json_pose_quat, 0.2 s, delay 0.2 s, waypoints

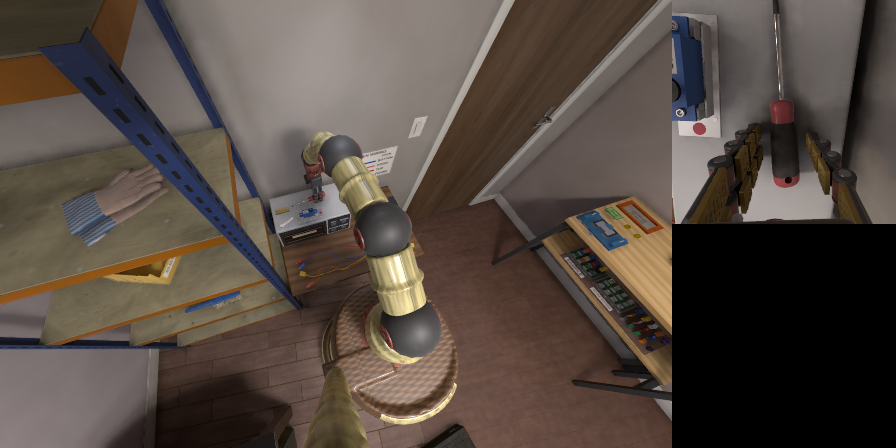R 755 53 26, -1 -1 -100, 99 11 -1, 50. Base. Camera 46 173 1002, 46 -15 -88, -30 -95 0
{"arm": {"position": [0.755, 0.053, 0.026], "rotation": [0.002, 0.668, 0.744, -0.006], "gripper": 0.050}, "base": [0.000, 0.000, 0.000]}

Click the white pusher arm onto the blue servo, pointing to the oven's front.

{"arm": {"position": [0.751, 0.062, 0.079], "rotation": [-0.001, 0.673, 0.740, -0.004]}, "base": [0.000, 0.000, -0.001]}
